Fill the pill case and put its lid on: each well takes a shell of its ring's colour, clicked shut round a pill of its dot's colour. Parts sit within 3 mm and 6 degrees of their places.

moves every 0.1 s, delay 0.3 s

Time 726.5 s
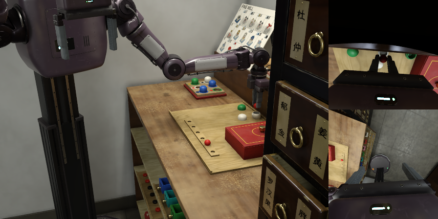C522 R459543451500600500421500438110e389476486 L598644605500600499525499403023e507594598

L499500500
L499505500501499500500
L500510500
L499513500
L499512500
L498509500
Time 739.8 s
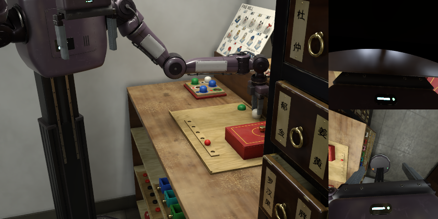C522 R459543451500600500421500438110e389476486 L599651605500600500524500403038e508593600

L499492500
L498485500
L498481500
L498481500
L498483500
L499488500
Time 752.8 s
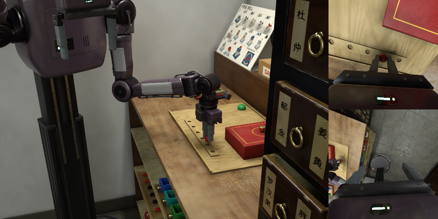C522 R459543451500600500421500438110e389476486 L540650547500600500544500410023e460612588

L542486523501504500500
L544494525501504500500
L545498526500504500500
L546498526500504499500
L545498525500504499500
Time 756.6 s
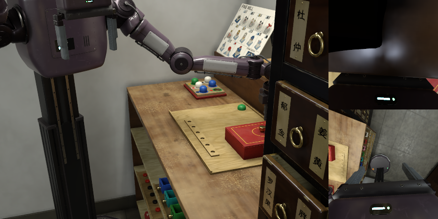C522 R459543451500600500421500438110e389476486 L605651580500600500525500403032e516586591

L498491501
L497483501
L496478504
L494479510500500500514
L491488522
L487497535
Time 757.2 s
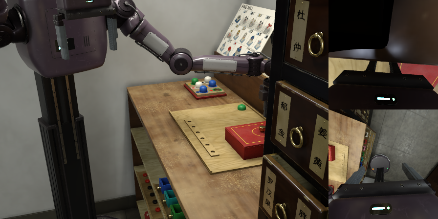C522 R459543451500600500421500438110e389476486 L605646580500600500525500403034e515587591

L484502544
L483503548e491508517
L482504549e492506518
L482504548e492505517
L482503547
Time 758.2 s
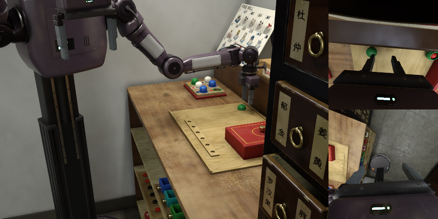C522 R459543451500600500421500438110e389476486 L591646624500600500525500403048e505595605

L497499505
L498499502
L498499501
hold
hold
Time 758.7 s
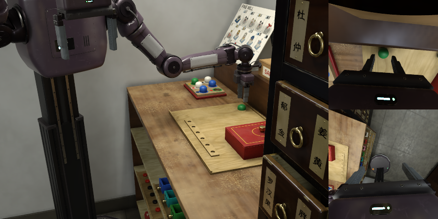C522 R459543451500600500421500438110e389476486 L589647632500600500525500403048e504595609

hold
L499506499
L499514499500500499500
L498517500
L498516500
L498511500
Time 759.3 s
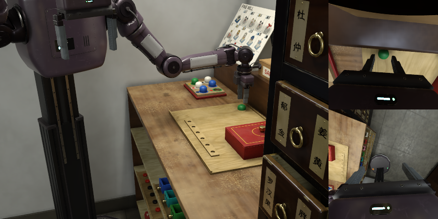C522 R459543451500600500421500438110e389476486 L589649632500600500524500403048e503595609

L499506500
hold
hold
L498498500500500500488
L498499500
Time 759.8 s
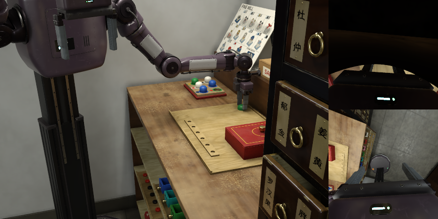C522 R459543451500600500421500438110e389476486 L589656632500600500524500403048e502596611

hold
hold
hold
hold
L499497500500500500497
L499490499
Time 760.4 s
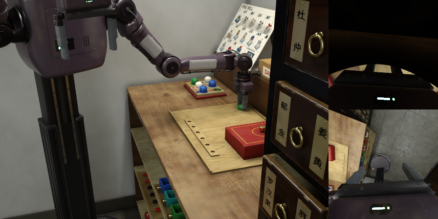C522 R459543451500600500421500438110e389476486 L588656632500600500524500403038e502596611

L500483495
L504482483
L509484470
L513486459
L515488452
L517488450
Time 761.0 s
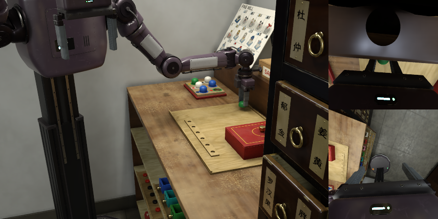C522 R459543451500600500421500438110e389476486 L590651629500600500525500403037e503596608

L517487450
L516486451
L515487453
L513489459
L510491466
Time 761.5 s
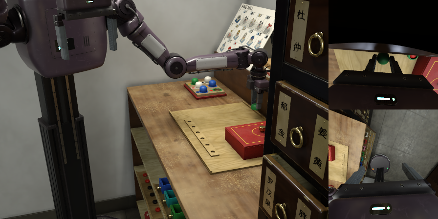C522 R459543451500600500421500438110e389476486 L599644603500600500524500403037e509592599

L506493478
L503495489
L500497495
L499498497
hold
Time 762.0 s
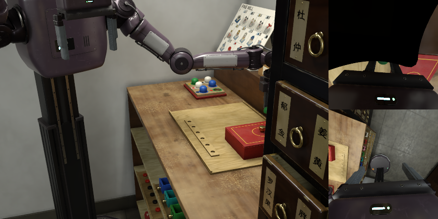C522 R459543451500600500421500438110e389476486 L605639582500600500525500403037e516586591

hold
hold
hold
hold
hold
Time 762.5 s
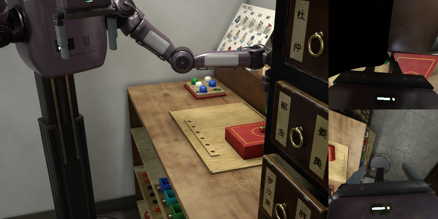C522 R459543451500600500421500438110e389476486 L606639581500600500525500403037e516585591

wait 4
L497502499
L496506499500501499500
L496511499
L497515500
L497515500
L498513500
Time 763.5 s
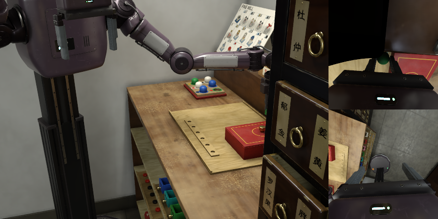C522 R459543451500600500421500438110e389476486 L606641580501600500524500403037e516586591

L498509500
L498505500
L498503501
L498503500
L498502500
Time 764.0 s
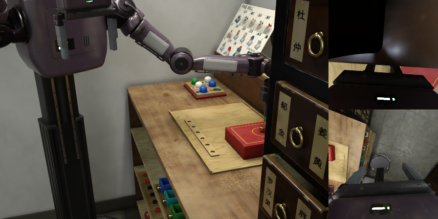C522 R459543451500600500421500438110e389476486 L605648580500600500524500403037e515586591

L498501500
L498500500
hold
hold
L498499500500500500506
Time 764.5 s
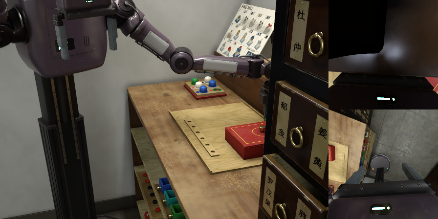C522 R459543451500600500421500438110e389476486 L605651580500600500524500403037e516586592

hold
hold
hold
hold
hold
L497496501
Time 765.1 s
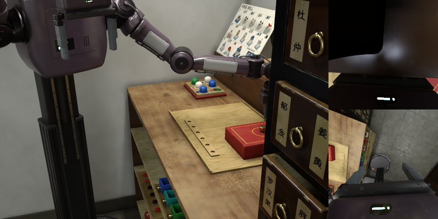C522 R459543451500600500421500438110e389476486 L605651580500600500524500403037e516585591

L497491501
L497488500500500500477
L498488500
L498491500
hold
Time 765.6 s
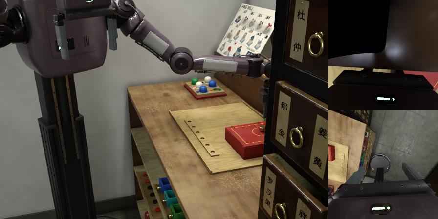C522 R459543451500600500421500438110e389476486 L605649580500600500524500403043e515586592

hold
L497498500500500500493
L498498500
L498500500
L498503500
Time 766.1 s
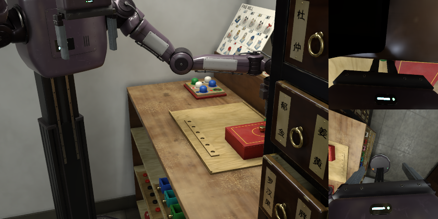C522 R459543451500600500421500438110e389476486 L605646580500600500524500403020e515586591

L498507500
L498511500
L497515500
L497520500
L497523500e504496502
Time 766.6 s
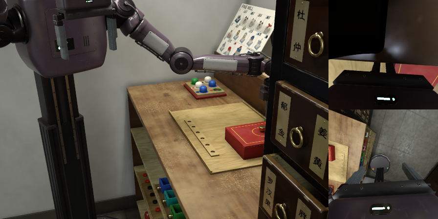C522 R458543451500600500421500438110e389476486 L605647580501600500524500403013e516586591

L498524500
L497523500
L497514500
L497504500500500501524
L497498501500500501500
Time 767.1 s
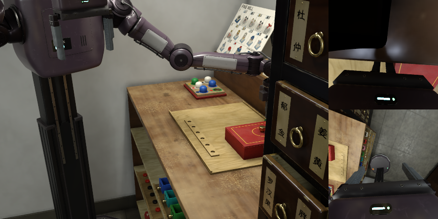C522 R457543450500600500421501438110e390476486 L605648580502600500524499403013e518583592

L497493501500500500530
L496493501
hold
hold
hold
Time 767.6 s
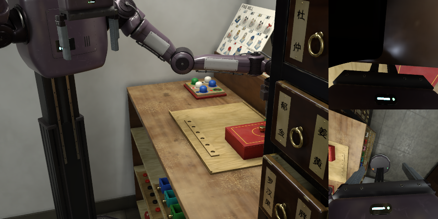C522 R460543451499600500421500438110e390476486 L606647580500600500524500403028e516586592

L499505500
L499510500
L499510500
L498507500
hold
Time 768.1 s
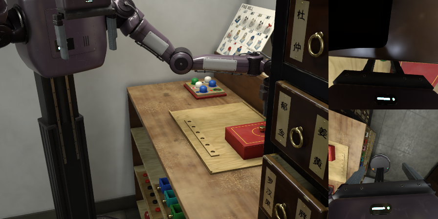C522 R459543451500600500421500438110e389476486 L605648580501600500524500403043e515586592

L497500500
hold
L498499500500500500492
hold
hold
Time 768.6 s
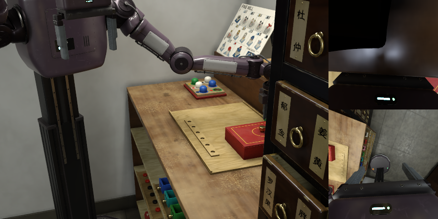C522 R459543451500600500421500438110e389476486 L605651580501600500524500403043e516586592

L498498500
L498496500
L498494500
L498489500500500500497
L498483500
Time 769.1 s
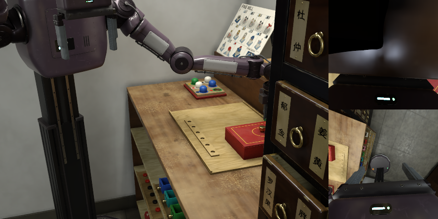C522 R459543451500600500421500438110e389476486 L605651580500600500524500403038e516586592

L498480500
L497481500
L497485500
L498491500
hold
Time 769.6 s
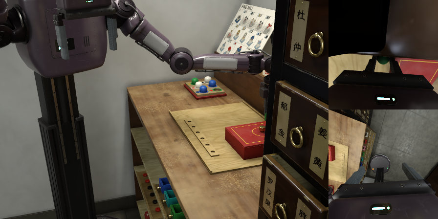C522 R459543451500600500421500438110e389476486 L605644580501600500524500403037e515586591

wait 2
L498498500
hold
L495498504500499500500
L491499510500496500500
L485499519500491500500
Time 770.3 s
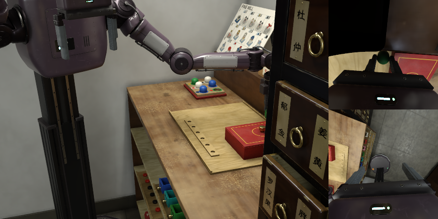C522 R459543451500600500421500438110e389476486 L605641580500600500524500403037e515586591

L478498531500486500500
L474497540500484500500
L472498544500483500500
L472498545500483500500
L473498544500483501500
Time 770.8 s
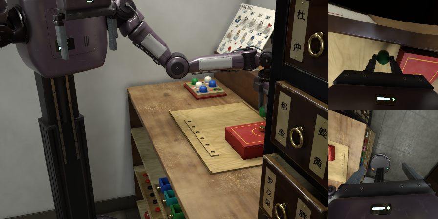C522 R459543451500600500421500438110e389476486 L601641587500600500534500406037e509592593

L475498545500483501500
L476498546501484500500
L477498547501484500500
L478498548500483500500
L480498548500483500500
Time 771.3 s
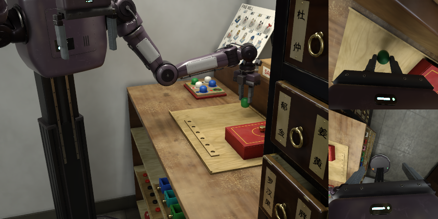C522 R459543451500600500421500438110e389476486 L586640614500600499565500424037e498601598

L482498548500483500500
L484498549501483500500
L485498550501484500500
L486498550500484500500
L488497551500483500500
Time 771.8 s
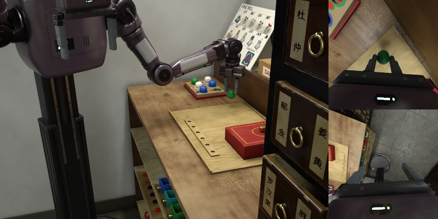C522 R459543451500600500421500438110e389476486 L575640641500600499586499449037e494602606

L489497550501483500500
L490498549501483500500
L491498545500484500500
L493497538500485500500
L495498527501488500500
